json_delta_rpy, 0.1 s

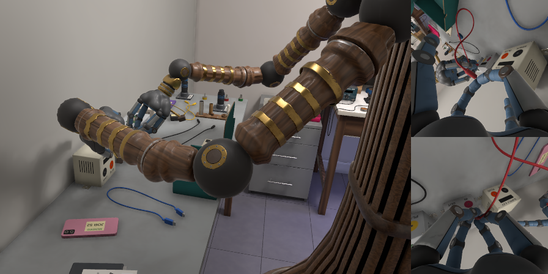R 746 -119 917, 47 43 -77, 60 48 64, 0, tips 0 -10 177, 0 11 171, -16 9 174, -14 -14 178. L 744 41 974, -3 -82 -57, 2 57 -82, 0, tips 0 7 163, 119 0 176, 0 -8 163, -118 0 176. Base. Camera 330 1024 1465, 13 -90 -42, -99 -16 5

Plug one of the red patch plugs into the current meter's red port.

{"right": {"thumb": {"thumb_x": 0.0, "thumb_y": -1.2, "thumb_z": 1.2}, "index": {"index_x": 2.4, "index_y": 0.0, "index_z": 2.2}, "middle": {"middle_x": 0.3, "middle_y": 2.3, "middle_z": 2.3}, "ring": {"ring_x": -2.2, "ring_y": 0.1, "ring_z": 3.2}}, "left": {"index": {"index_x": -0.9, "index_y": 0.0, "index_z": 0.5}, "ring": {"ring_x": 1.2, "ring_y": 0.0, "ring_z": 0.6}}}
